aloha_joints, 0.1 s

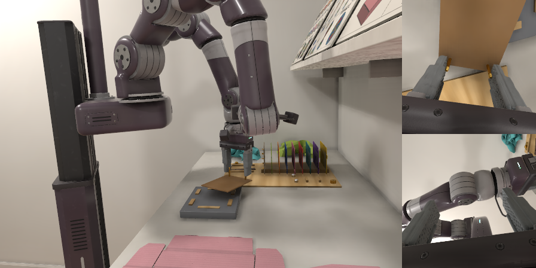R joints 53 46 29 99 -127 -94 -85, 325 -244 283, 26 97 2, 0 2 -100, 94. L joints -49 47 30 79 -6 25 92, 338 -116 78, 1 6 -100, -61 79 4, 64. Torso joints 805. Base. Camera 13 -1036 356, 22 96 -16, 97 -24 -6
[-0.856, 0.826, 0.525, 1.383, -0.104, 0.444, 1.608, 0.68, 0.916, 0.803, 0.503, 1.735, -2.223, -1.647, -1.486, 1.00, 0.805, 0.000, 0.000, 0.000]

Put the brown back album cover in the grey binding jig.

[-0.967, 0.777, 0.562, 1.440, -0.063, 0.440, 1.969, 0.57, 0.916, 0.803, 0.503, 1.735, -2.221, -1.645, -1.486, 1.00, 0.805, 0.000, 0.000, 0.000]
